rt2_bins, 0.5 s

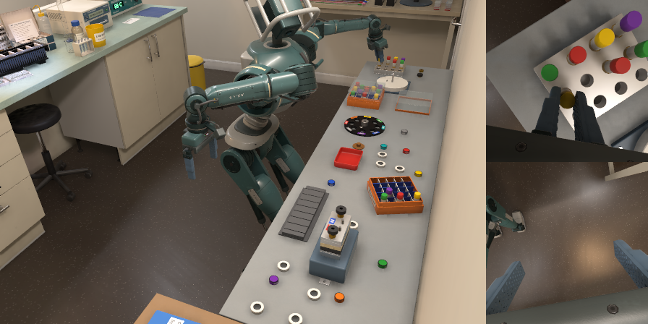R 57 -590 192, 0 0 -100, 0 -100 0, 110. L 252 781 61, 21 24 -95, 75 -66 0, 17. Base. Camera 710 -1482 915, -42 72 -55, 88 47 -5

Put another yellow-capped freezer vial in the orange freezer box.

0 128 128 128 128 128 128 0 128 128 166 128 128 128 226 128 128 128
